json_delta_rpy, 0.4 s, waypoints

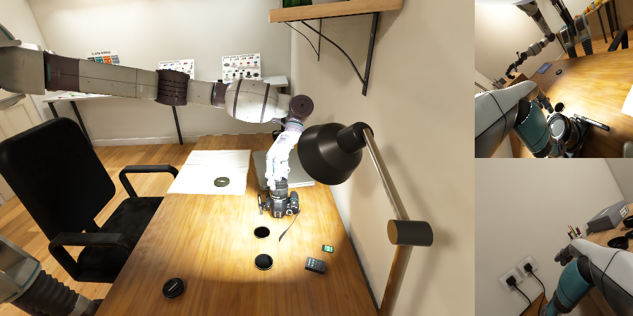R 460 -579 915, 88 32 -35, 39 -90 17, 119, tips 21 -14 152, 30 130 154, 6 130 155. L 764 235 866, -3 -10 -99, 69 72 -9, 43, tips 21 -14 153, 21 -101 155, 8 -54 93. Base. Camera 571 -462 1348, 7 88 -47, 99 -13 -9

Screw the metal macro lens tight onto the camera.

{"right": {"position": {"x": -0.4, "y": 0.9, "z": 0.9}, "rotation": {"roll": -0.1, "pitch": 0.0, "yaw": 0.0}, "index": {"index_x": 0.0, "index_y": -0.1, "index_z": 0.0}}, "left": {"position": {"x": -0.3, "y": 1.1, "z": -0.6}, "rotation": {"roll": 2.6, "pitch": 3.5, "yaw": 46.6}, "grip": 0.35, "thumb": {"thumb_x": 0.9, "thumb_y": -1.9, "thumb_z": 0.0}, "index": {"index_x": 0.0, "index_y": -0.2, "index_z": 0.0}, "middle": {"middle_x": 0.0, "middle_y": 0.0, "middle_z": -0.5}}, "base": {"forward": -0.1, "left": -0.1, "turn_left": 0.0}}
